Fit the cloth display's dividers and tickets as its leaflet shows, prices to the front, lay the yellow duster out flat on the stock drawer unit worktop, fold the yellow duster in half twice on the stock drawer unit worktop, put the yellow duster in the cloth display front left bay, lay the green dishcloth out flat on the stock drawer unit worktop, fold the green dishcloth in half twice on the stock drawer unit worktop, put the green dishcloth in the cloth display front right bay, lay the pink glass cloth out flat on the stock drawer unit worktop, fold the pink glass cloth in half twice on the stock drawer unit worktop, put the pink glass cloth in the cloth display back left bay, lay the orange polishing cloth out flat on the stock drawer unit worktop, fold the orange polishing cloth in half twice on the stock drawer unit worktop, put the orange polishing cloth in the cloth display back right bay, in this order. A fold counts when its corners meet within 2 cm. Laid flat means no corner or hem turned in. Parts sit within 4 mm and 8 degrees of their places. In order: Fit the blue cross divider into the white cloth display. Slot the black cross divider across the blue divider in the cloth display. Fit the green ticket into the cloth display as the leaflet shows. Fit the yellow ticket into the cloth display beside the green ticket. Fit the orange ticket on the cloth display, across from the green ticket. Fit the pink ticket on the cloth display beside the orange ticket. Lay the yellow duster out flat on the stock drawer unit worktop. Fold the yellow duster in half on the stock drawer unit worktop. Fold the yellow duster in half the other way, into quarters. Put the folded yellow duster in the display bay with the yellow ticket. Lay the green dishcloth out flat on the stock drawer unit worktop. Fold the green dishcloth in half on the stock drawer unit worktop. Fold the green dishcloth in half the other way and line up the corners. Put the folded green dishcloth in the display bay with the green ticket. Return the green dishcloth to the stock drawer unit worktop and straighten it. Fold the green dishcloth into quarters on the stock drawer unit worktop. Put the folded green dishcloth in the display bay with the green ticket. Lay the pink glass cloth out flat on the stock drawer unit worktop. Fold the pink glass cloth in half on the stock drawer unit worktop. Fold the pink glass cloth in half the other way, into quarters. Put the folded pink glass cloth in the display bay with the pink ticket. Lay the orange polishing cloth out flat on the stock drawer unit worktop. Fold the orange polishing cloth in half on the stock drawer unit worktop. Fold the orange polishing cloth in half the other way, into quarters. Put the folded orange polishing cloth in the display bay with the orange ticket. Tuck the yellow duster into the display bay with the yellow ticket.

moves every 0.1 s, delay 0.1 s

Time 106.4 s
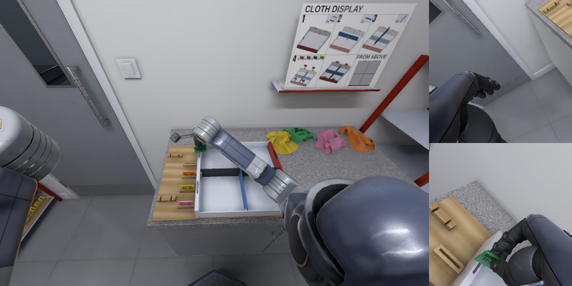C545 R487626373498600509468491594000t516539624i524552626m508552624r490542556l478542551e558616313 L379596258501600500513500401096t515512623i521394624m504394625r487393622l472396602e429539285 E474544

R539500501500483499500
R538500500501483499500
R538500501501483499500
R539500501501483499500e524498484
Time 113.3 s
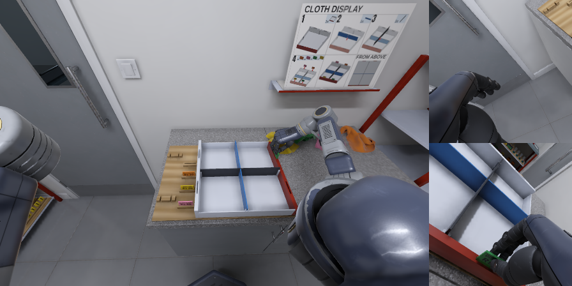C545 R574639379491599507400491498000t515540624i524552626m506553625r490542556l478542551e592599306 L379596258501600500513500401096t515512623i521394624m504394625r487393622l472396602e429539285 E474544

R500502500497500500500
R500502500497500500500
R499502500497500499500
R499501499498500499500
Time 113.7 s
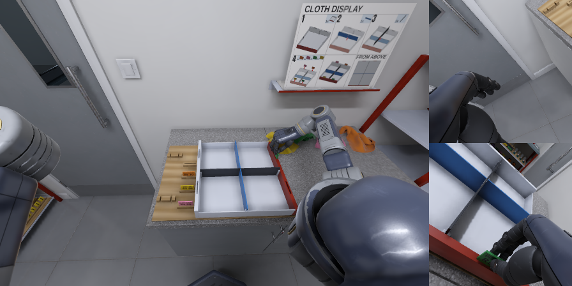C545 R574640379491600502400491498000t515540624i524552626m506553625r490542556l478542551e591597309 L379596258501600500513500401096t515512623i521394624m504394625r487393622l472396602e428539285 E474544

R500501499498500500500
R500501499
R499502499
hold
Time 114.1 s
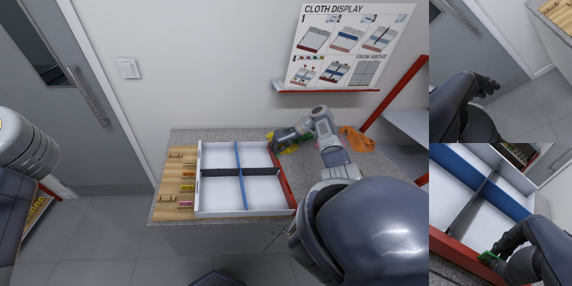C545 R574641379491600500400491498000t515540624i524552626m506553625r490542556l478542551e590597310 L379596258501600500513500401096t515512623i521394624m504394625r487393622l472396602e429539285 E474544

hold
R500501498
hold
hold
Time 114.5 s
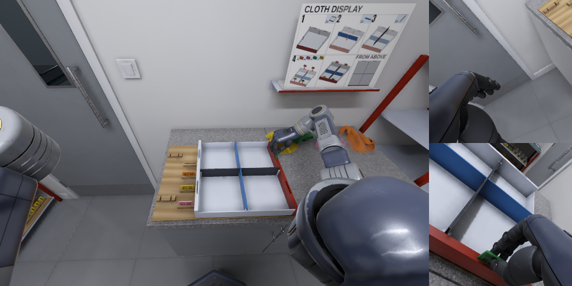C545 R574641379491600500400491498000t515540624i524552626m506553625r490542556l478542551e590597310 L379596258501600500513500401096t515512623i521394624m504394625r487393622l472396602e429539285 E474544

Rt506533482i494479489
R500502498
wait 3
Rt503519492i497488495m500492496
R500501499t500502500i500499500m500499500
R500500499t500499500i500501500m500501500
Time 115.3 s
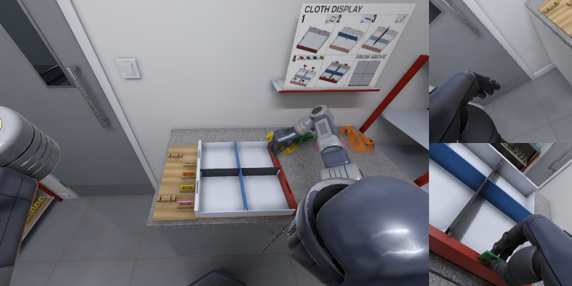C545 R574641379491600500400491498000t515539624i524552626m506553625r490542556l478542551e590597310 L379596258501600500513500401096t515512623i521394624m504394625r487393622l472396602e429539285 E474544

Rt500498500i500502500m499503500
R500500498t500497499i500504499m500504499
Rt500494500i500511501m500508500r500499502l500499501
Rt500491500i500511499m500509500r500499504l501498503
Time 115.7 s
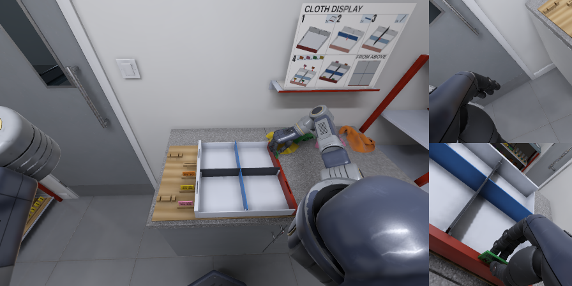C545 R574641379491600500400491498008t515535624i524557626m506558625r490542557l478542551e590597310 L379596258501600500513500401096t515512623i521394624m504394625r487393622l472396602e428539285 E474544

R499498499t500495500l501497504
Rt500498500i500502499m500503500r500499506l500499505
R499497499
R500488499t500500501r500499505l500500503
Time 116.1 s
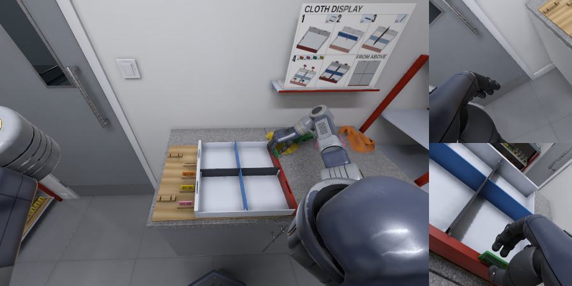C545 R574641379491600500400491498020t515529624i524565625m506564625r490541562l478539556e590597310 L379596258501600500513500401096t515512623i521394624m504394625r487393622l472396602e428539285 E474544

R498479498r500500502
R489474494500504500500r500500502l501500502
R478474490500508500500
R469481486500512500500l500500501e502520479
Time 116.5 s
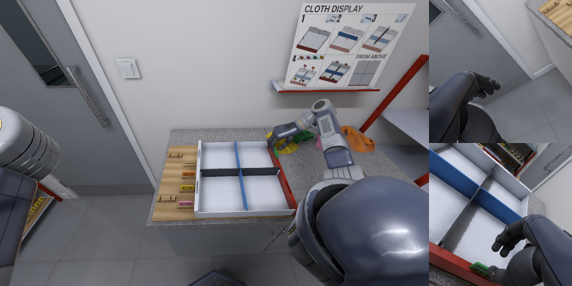C545 R569631377492600500400492504020t515529625i524564625m506564625r490540566l479539559e592598306 L379596258501600500513500401096t515512623i521394624m504394625r487393622l472396602e428539285 E474544

R463490483500515500500e498526476
R461496483500516501500e493528476
R460499484500517501500e490527478
R461501483500517500500
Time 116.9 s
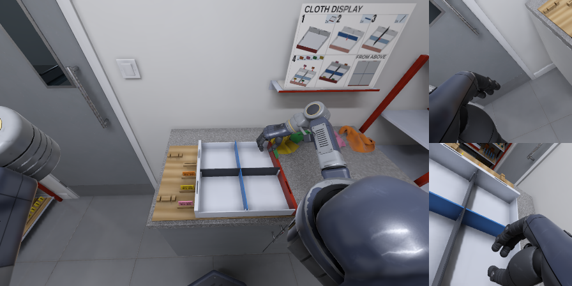C545 R553628371492600503404492528020t515529625i524564625m506564625r490540566l479539560e590610296 L379596258501600500513500401096t515512623i521394624m504394625r487393622l472396602e429539285 E474544

R461501483500517500500
R461500483500517501500
R461500484500517501500
R462500484500517500500
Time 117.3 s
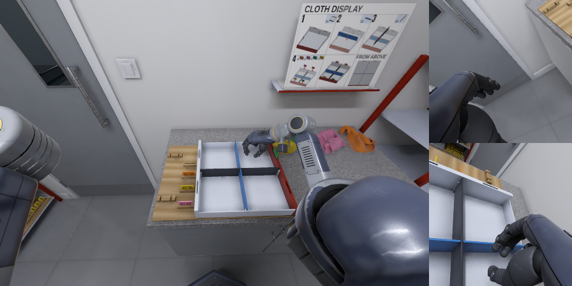C545 R536629364493600505415491552020t515529625i524564625m506564625r490540566l479539560e582620288 L379596258501600500513500401096t515512623i521394624m504394625r487393622l472396602e429539285 E474544

R461500484500516500500e483514490
R461500484500516500500
R462500483500517500500
R462500483500517500500
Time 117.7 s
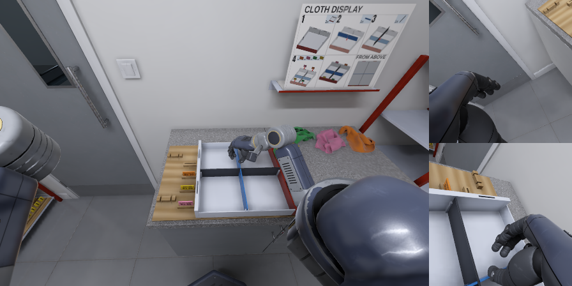C545 R519629357494600506431492572020t515529625i524564625m506564625r490540566l479539560e574627284 L379596258501600500513500401096t515512623i521394624m504394625r487393622l472396602e429539285 E474544

R462501483500517500500
R462501483500517500500
R462501483500517500500e483503511
R462501483500517500500
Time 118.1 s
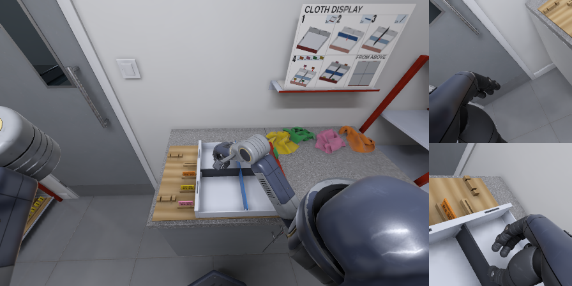C545 R503630350496600507451492587020t515529625i524564625m506564625r490540566l479539560e565630286 L379596258501600500513500401096t515512623i521394624m504394625r487393622l472396602e429539285 E474544

R462500484501517500500
R463500485501517500500
R463501485500517500500
R462504485500516500500
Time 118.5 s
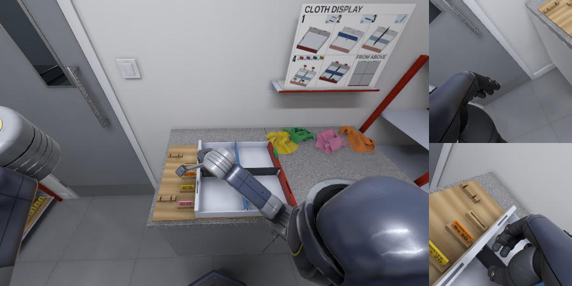C545 R486630343499600508475491596020t515529625i524564625m506564625r490540566l479539560e554628297 L379596258501600500513500401096t515512623i521394624m504394625r487393622l472396602e429539285 E474544

R462508485500514500500e467491525
R466514486500512501500e471493515
R472519488500509501500
R485521493
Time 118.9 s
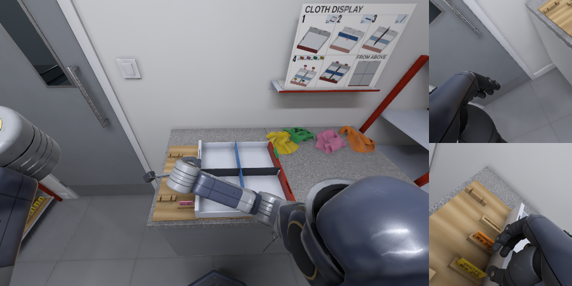C545 R471636337500600509493491599020t515529625i524564625m506564625r490540566l479539560e542626303 L379596258501600500513500401096t515512623i521394624m504394625r487393622l472396602e429539285 E474544

R496519497500501500500
R501511499
hold
hold
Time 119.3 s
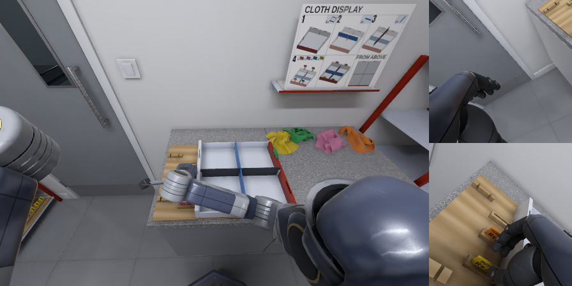C545 R470642337500600509494491599020t515529625i524564625m506564625r490540566l479539560e542627301 L379596258501600500513500401096t515512623i521394624m504394625r487393622l472396602e429539285 E474544

hold
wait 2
R502500499
hold
hold
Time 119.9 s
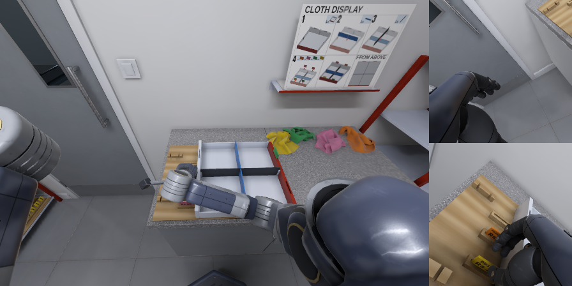C545 R470642337500600509494491599020t515529625i524564625m506564625r490540566l479539560e543627300 L379596258501600500513500401096t515512623i521394624m504394625r487393622l472396602e429539285 E474544

hold
R501500500
R501502500
R501504499
R501505499
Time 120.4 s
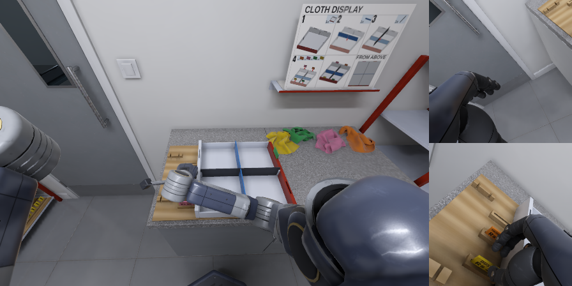C545 R470643337500600509494491599020t515529625i524564625m506564625r490540566l479539560e543627300 L379596258501600500513500401096t515512623i521394624m504394625r487393622l472396602e429539285 E474544

R501505499t500501500i500499500m501499500
R501506499
R501506499
R501505500
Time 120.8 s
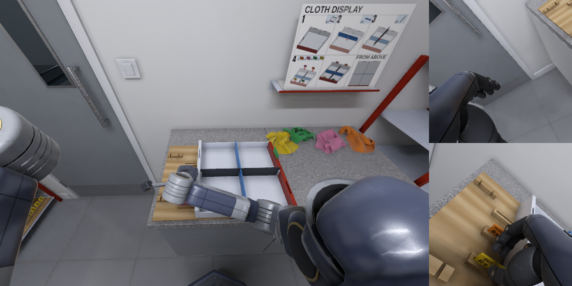C545 R470645337500600509494491599018t515530625i524563625m507564625r490540566l479539560e544628298 L379596258501600500513500401096t515512623i521394624m504394625r487393622l472396602e429539285 E474544

R501505500
R501505499
R501505499
R501504499
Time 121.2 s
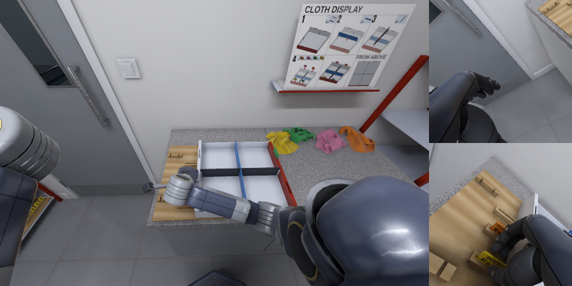C545 R470648337500600509494491599018t515530625i524563625m507563625r490540566l479539560e544629297 L379596258501600500513500401096t515512623i521394624m504394625r487393622l472396602e429539285 E474544

R501503499
hold
hold
Rt500502500i500499500m500498500
Rt500506500i500496500m500495500
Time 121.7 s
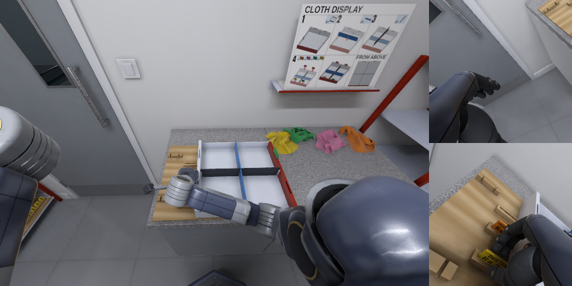C545 R470649337500600509494491599018t515531625i524563625m507563625r490540566l479539560e545630296 L379596258501600500513500401096t515512623i521394624m504394625r487393622l472396602e429539285 E474544

Rm500495500
Rt500506500i500496500m500495500
Rt500505500i500496500m500494500
Rt500505500i500496500m500494500
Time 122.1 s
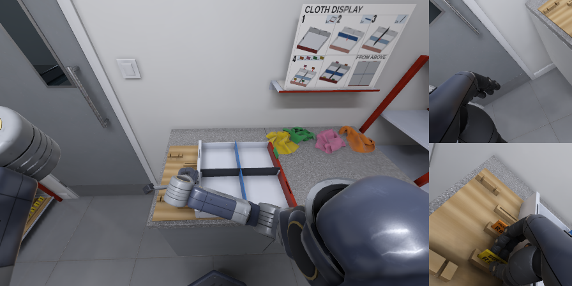C545 R470649337500600509494491599006t515537625i524559625m507557626r490540566l479539560e545629296 L379596258501600500513500401096t515512623i521394624m504394625r487393622l472396602e429539285 E474544

Rt500505500i500495500m500494500
Rt500501499i500495500m499499499
Ri500495500
Rt501513495i499496498m499493496r500500499l500500499
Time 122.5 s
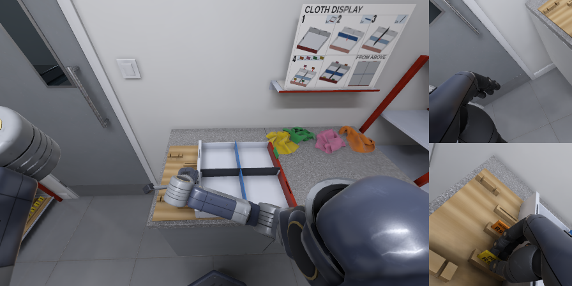C545 R470649337500600509494491599002t515537625i524554626m506554626r490540566l479539560e545629296 L379596258501600500513500401096t515512623i521394624m504394625r487393622l472396602e429539285 E474544

Rt503528489i497491495m499486494r500500497l500500498
Rt505539480i496485492m498481490l501500497
Rt505538479i496483491r500500497
Rt505537480m497480489r500500497l501501497
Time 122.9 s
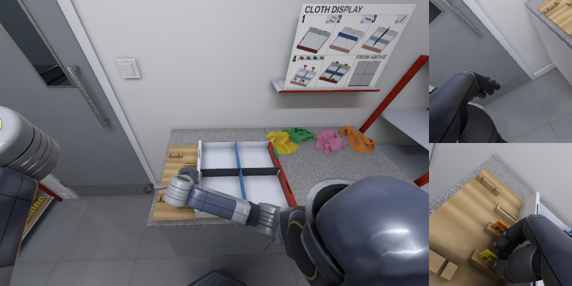C545 R471649337500600509494491599000t516541624i526553625m507553626r490540563l479539557e545629296 L379596258501600500513500401096t515512623i521394624m504394625r487393622l472396602e429539285 E474544

R500499500i493484492r500500497
R500497499m497481489r500500497l500500498
R501495499r500500497l500500498
R501494499
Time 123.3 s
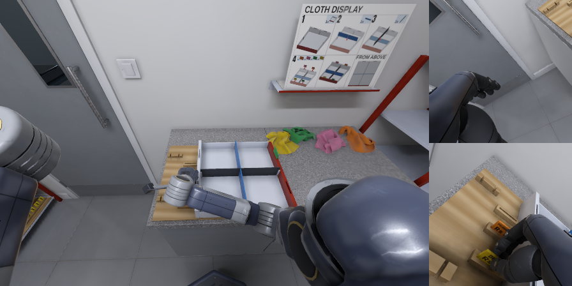C545 R470648337500600509494491599000t515541624i520554625m506553626r490540560l479540554e544629296 L379596258501600500513500401096t515512623i521394624m504394625r487393622l472396602e429539285 E474544

R501493499i500482492m498480488r500501497l500501498e499497507
R501493499
R501493499
R500494499r499501499l500501499
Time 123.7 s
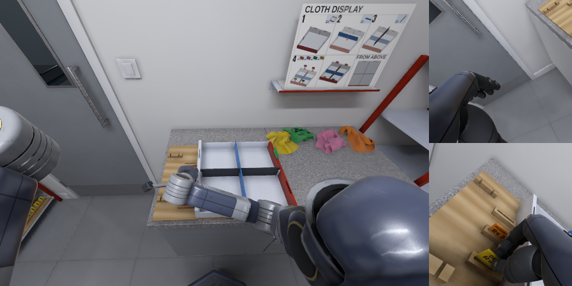C545 R471645337500600509494491599000t515541624i517554625m506552626r490541557l479541552e544628298 L379596258501600500513500401096t515512623i521394624m504394625r487393622l472396602e429539285 E474544

R501496500
Rt504537479i502482491m499482489r500501499
hold
Rt502537479i500482491r500502499
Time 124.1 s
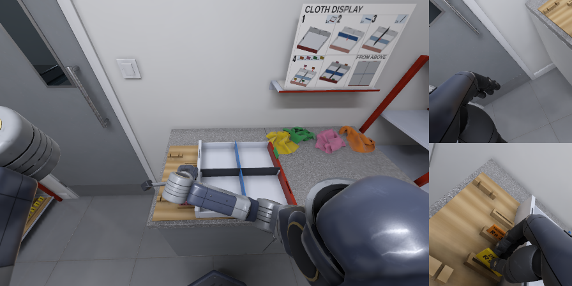C545 R471644337500600509494491599000t516540625i526552625m506552626r490542556l478542551e544628299 L379596258501600500513500401096t515512623i521394624m504394625r487393622l472396602e429539285 E474544

Ri494487494
R500499499
R500490499i499484492
R501479499
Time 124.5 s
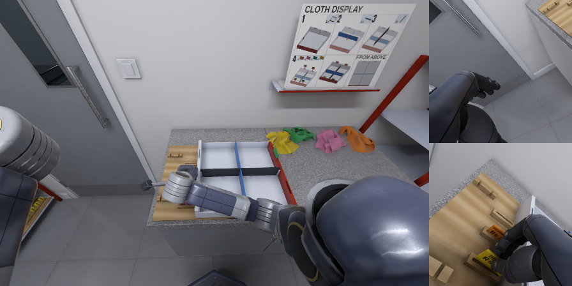C545 R470643337500600509494491599000t514541624i522554625m506552626r490543556l478542551e543627300 L379596258501600500513500401096t515512623i521394624m504394625r487393622l472396602e429539285 E474544

R505469499500498500500
R511464499500496500500
R521469498500491500500e513495507
R532478498500486500500e528502495
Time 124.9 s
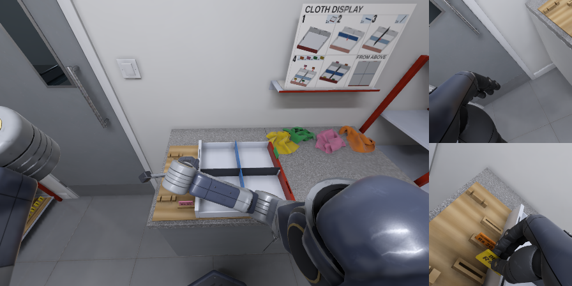C545 R474630337499600509489491599000t514541624i521554625m506552626r490543556l478542551e542625304 L379596258501600500513500401096t515512623i521394624m504394625r487393622l472396602e429539285 E474544

R539489498500483500500e536510478
R540497497500483499500e536514465
R539500497501483499500e530513457
R539500497501483499500e523512453
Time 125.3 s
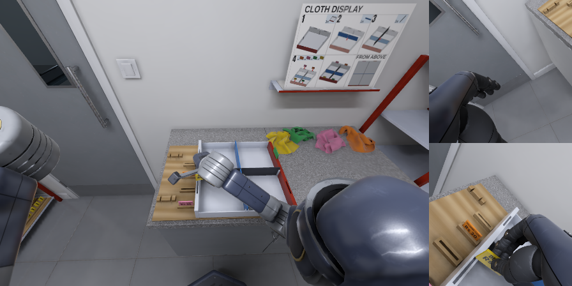C545 R491626336498600509462491592000t514541624i521554625m506552626r490543556l478542551e558630291 L379596258501600500513500401096t515512623i521394624m504394625r487393622l472396602e429539285 E474544

R539500497501483499500t503537480e514511453
R540500498500484499500e506508456
R540500499500484499500e502505465
R540501499501483499500e503502474
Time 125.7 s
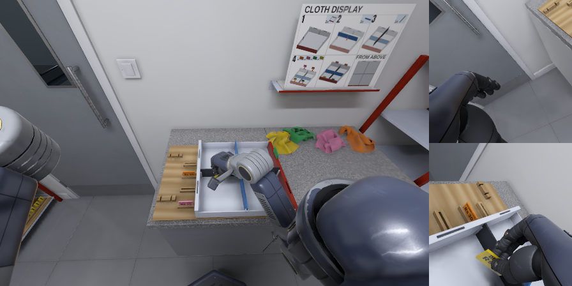C545 R506626336496600509443490581000t514541624i521554625m506552626r490543556l478542551e562633275 L379596258501600500513500401096t515512623i521394624m504394625r487393622l472396602e429539285 E474544

R541501498501483499500e500502483
R541501497501483499500e498501492
R540501496500483499500e501500499
R539500497500483498500e507498505
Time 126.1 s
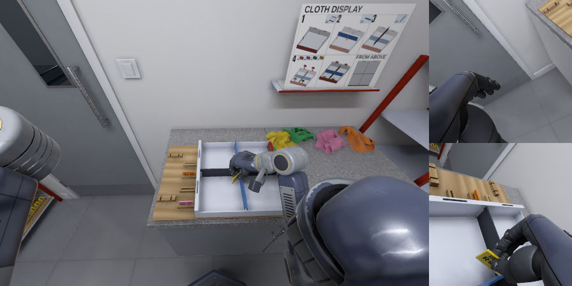C545 R526627335494599509422490561000t514541624i521554625m506552626r490543556l478542551e561634266 L379596258501600500513500401096t515512623i521394624m504394625r487393622l472396602e429539285 E474544

R539500497501483499500e517495507
R539500498501483499500e526492507
R540500498500483499500t502536480m499481488
R539500498500483499500
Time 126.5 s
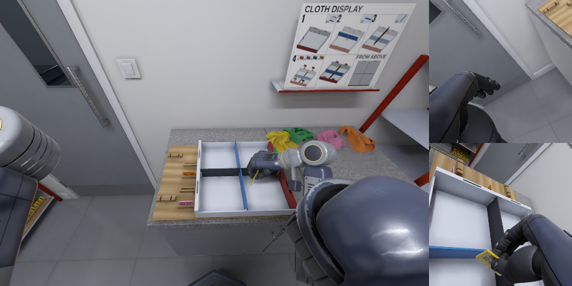C545 R543627335493599509408490539000t514541624i521554625m506552626r490543556l478542551e570631269 L379596258501600500513500401096t515512623i521394624m504394625r487393622l472396602e429539285 E474544

R539500497500483499500
R538500497501483499500
R538501498501483499500e529483503
R539503498501484499500e534478498
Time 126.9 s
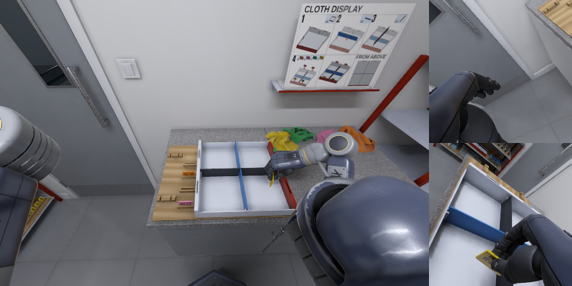C545 R560627334492599509401491514000t514541624i521554625m506552626r490543556l478542551e582625271 L379596258501600500513500401096t515512623i521394624m504394625r487393622l472396602e429539285 E474544

R540509498501487499500e529480493
R539516499502491500500e519485493
R527518500502494500500
R513516500
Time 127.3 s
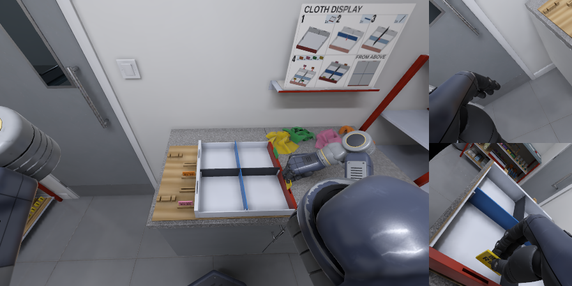C545 R574632334490599509400490499000t514541624i521554625m506552626r490543556l478542551e590619269 L379596258501600500513500401096t515512623i521394624m504394625r487393622l472396602e428539285 E474544

R503509499500499499500
R500503499
hold
hold
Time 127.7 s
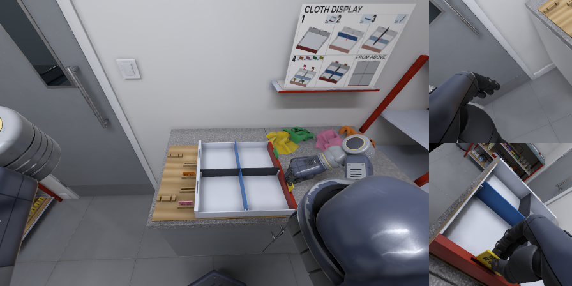C545 R576636335491599509400491497000t514541624i521554625m506552626r490543556l478542551e591619268 L379596258501600500513500401096t515512623i521394624m504394625r487393622l472396602e429539285 E474544

Rt501536481i499484493
hold
hold
Rt501537480i497488495
Ri496490496
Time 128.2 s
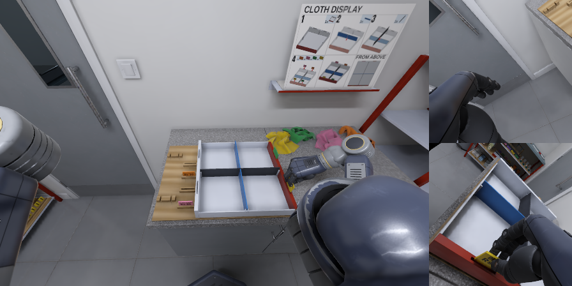C545 R576636335491599509400491498000t514540625i525552624m506553626r490543556l478542551e590619268 L379596258501600500513500401096t515512623i521394624m504394625r487393622l472396602e429539285 E474544

hold
hold
Ri497486493m498479487
hold
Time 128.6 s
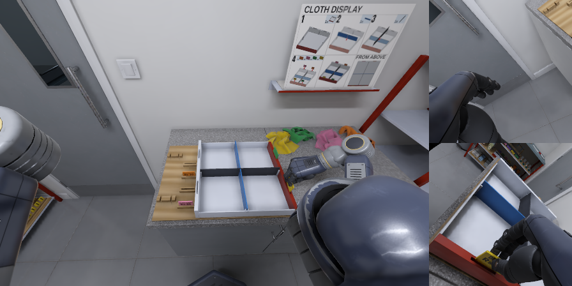C545 R576636335491599509400491498000t513541624i523554625m506553626r490543556l478542551e590619269 L379596258501600500513500401096t515512623i521394624m504394625r487393622l472396602e429539285 E474544

R499499498
Ri496488495
hold
hold
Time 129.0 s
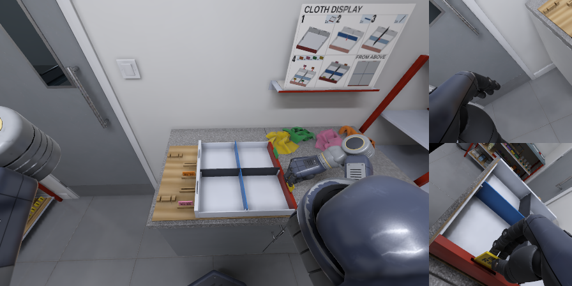C545 R576636335491599509400491498000t513541624i524553625m507553626r490543556l478542551e590619268 L379596258501600500513500401096t515512623i521394624m504394625r487393622l472396602e429539285 E474544

R500500499501501500500t503536481i497486494
R500500499501502500500
R500500499500502499500e496504501
R500500499500502499500e495504502
